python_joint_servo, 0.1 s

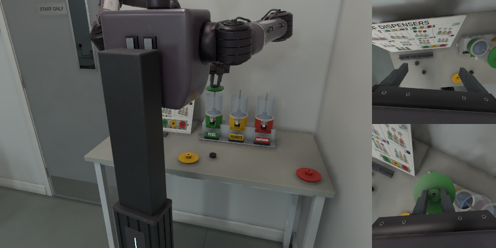R joints 97 18 -97 83 -70 -1 116, 572 4 1157, 23 20 -95, 65 -76 0, 26. L joints 129 31 -130 82 -78 35 133, 559 248 1260, 0 0 -100, 0 -100 0, 110. Torso joints 914. Base. Camera -650 -433 1491, 82 41 -39, 44 -90 -2
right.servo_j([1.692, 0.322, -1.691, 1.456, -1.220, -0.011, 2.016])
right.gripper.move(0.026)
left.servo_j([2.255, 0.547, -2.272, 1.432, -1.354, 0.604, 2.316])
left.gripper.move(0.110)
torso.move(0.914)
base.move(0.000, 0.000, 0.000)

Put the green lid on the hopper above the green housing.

right.servo_j([1.687, 0.323, -1.693, 1.459, -1.216, -0.016, 2.017])
right.gripper.move(0.000)
base.move(0.000, 0.000, 0.001)
